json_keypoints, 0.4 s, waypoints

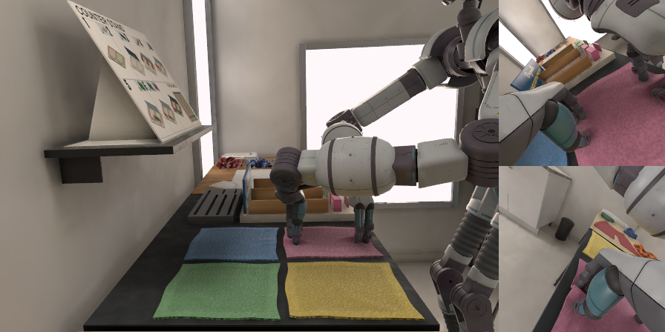R 487 315 23, 0 1 -100, 0 100 1, 27, tips 21 31 153, 30 77 155, 6 78 155. L 673 312 23, 0 -1 -100, 1 100 -1, 28, tips 22 -34 154, 30 -83 156, 6 -81 155. Base. Camera 724 1413 434, 7 -98 -18, -100 -6 -4
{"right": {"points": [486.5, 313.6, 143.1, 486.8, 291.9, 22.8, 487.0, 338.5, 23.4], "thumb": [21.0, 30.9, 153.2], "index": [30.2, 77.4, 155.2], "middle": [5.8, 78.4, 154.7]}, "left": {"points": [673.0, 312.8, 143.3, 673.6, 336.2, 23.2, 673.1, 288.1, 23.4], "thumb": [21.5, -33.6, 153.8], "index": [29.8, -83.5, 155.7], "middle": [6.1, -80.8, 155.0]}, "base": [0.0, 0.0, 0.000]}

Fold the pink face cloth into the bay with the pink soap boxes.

{"right": {"points": [486.7, 312.6, 141.6, 487.1, 299.9, 21.3, 487.2, 330.3, 21.9], "thumb": [20.9, 38.8, 153.4], "index": [30.2, 68.2, 154.3], "middle": [5.8, 70.2, 154.7]}, "left": {"points": [673.4, 314.4, 141.6, 673.8, 328.6, 21.5, 673.8, 297.8, 21.8], "thumb": [21.6, -41.0, 153.7], "index": [29.7, -72.5, 154.6], "middle": [6.1, -72.9, 154.9]}, "base": [0.0, -0.2, 0.000]}
